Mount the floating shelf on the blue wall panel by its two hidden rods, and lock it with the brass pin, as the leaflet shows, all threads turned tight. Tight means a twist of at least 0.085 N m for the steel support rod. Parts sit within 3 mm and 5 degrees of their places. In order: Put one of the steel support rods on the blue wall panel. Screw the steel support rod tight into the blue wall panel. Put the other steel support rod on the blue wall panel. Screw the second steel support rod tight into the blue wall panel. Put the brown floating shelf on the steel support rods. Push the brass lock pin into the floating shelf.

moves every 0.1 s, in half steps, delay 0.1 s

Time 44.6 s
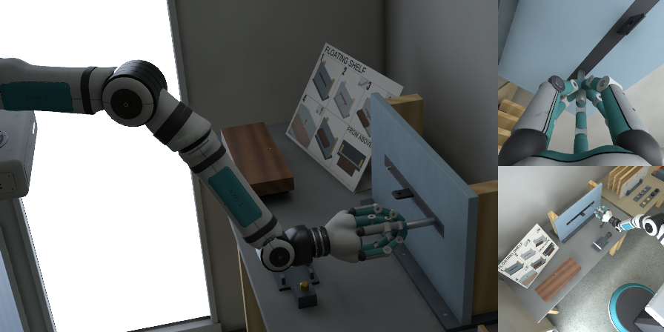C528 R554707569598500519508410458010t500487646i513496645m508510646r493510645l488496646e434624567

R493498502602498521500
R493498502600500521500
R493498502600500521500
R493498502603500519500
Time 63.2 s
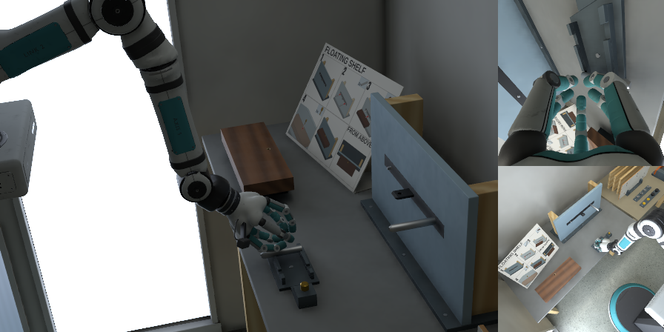C528 R492732607575564515462524589030t500477647i522493647m513518647r487519647l478493647e429592594

R429516484505500470500
R461528492504500480500
R494538498
R515532500
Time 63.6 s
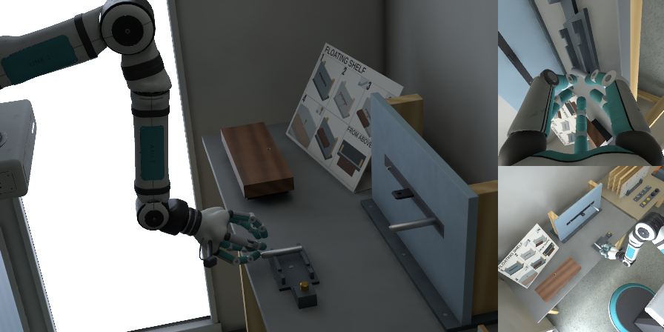C528 R481736605585550517466527590032t500476647i523493647m514519647r486520647l477493647e432604594

R518520502
R518512502
R516510503
R510506501
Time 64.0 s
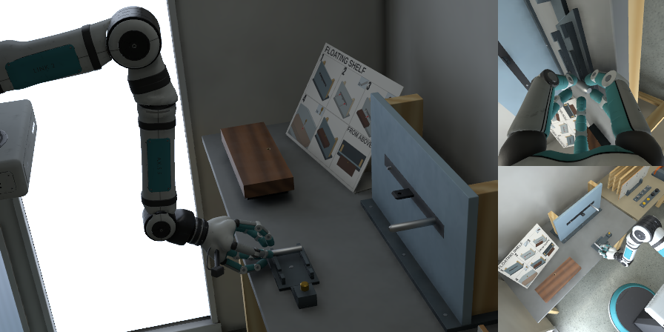C528 R486741605585550517466527590032t500476647i523493647m514519647r486520647l477493647e433608595

hold
hold
hold
Rt500504500i496501500m498497500r502496500l504501500
Rt500507500i493502500m496494500r504493500l508502500
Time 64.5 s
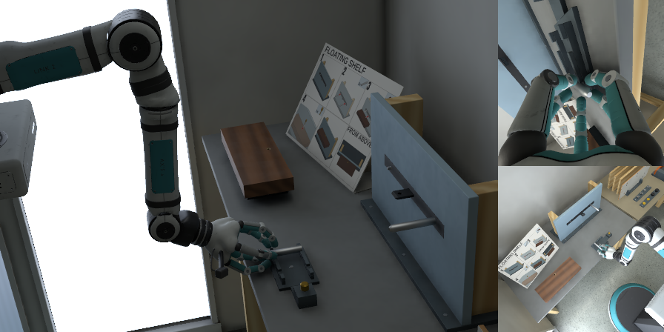C528 R487741606585550517466527590031t500477647i522493647m514519647r487519647l478493647e433608595

Rt500510500i490503500m494492500r506491500l510503500
Rt500505500i494502499r504495499l506502499
Rt500505500i499501499m500499499r504495499l506502499
Rt500502498i495502497m498496497r503496497l504501497
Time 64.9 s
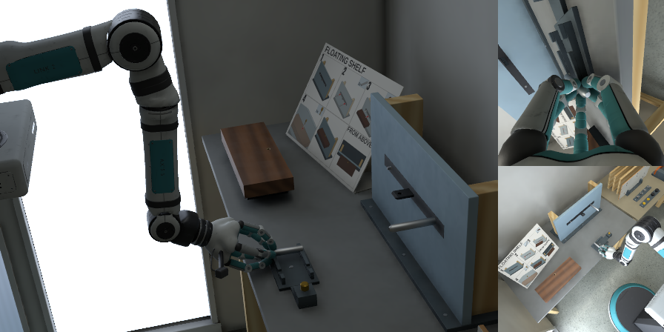C528 R487741606585550517466527590015t500485647i516494647m510514648r491512647l486495647e433608595

Rt500504497i492504496m496493496r504494496l507502496
Rt500502498i493503497m496494497r503496497l504501498
Rr502497498
hold
hold
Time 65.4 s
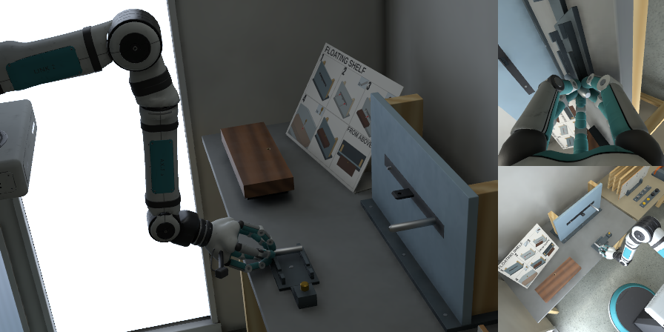C528 R487741606585550517466527590014t500486646i515494647m509514647r492511646l487495646e433608595

R501488498m497496498r503497498
R504476499
R508470500
R510470501
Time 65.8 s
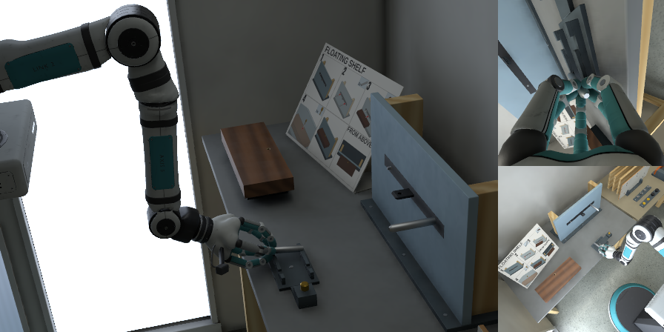C528 R488737606585550517466527590013t500486646i515494647m509514647r492511646l488496646e432604595

R512472502m499496498l503502498
R510476501
R504486499m499495498
Ri494503497m498495498r504496497
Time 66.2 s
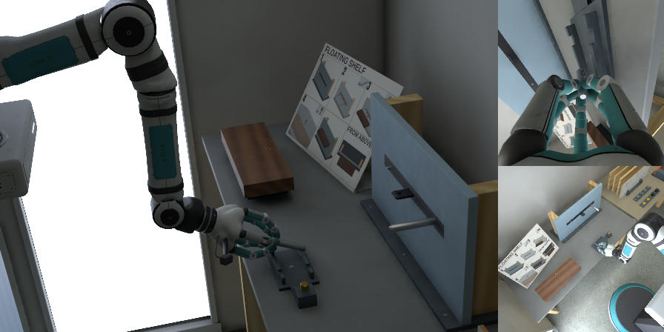C528 R490733606585550517466527590013t500486646i514494647m509513646r492511646l488496646e431600595

R498496499t500503499l503501498
hold
hold
Rm498495497
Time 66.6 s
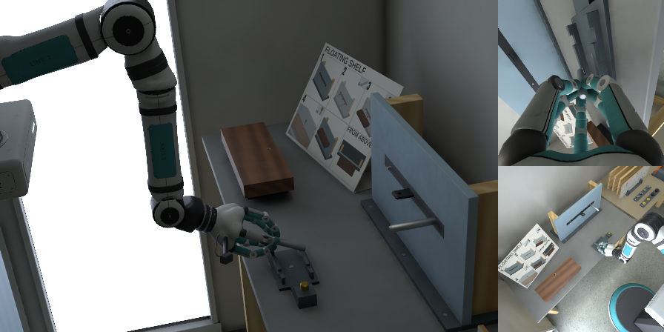C528 R490733606585550517466527590013t500487646i514494647m509513646r492511646l488496646e431600595

Rt500507496i487506492m494489493r508490493l510503494
Rt500514491i478509485m488482486r513482485l519506487
R501490498501500496500t500518488i473511479m485477481r516478480l524508482
R504474499502500494500i473511479m484477481r517477479l524508482
R517458505504500489500t500518488i472511478m484476480r517477479l525508481
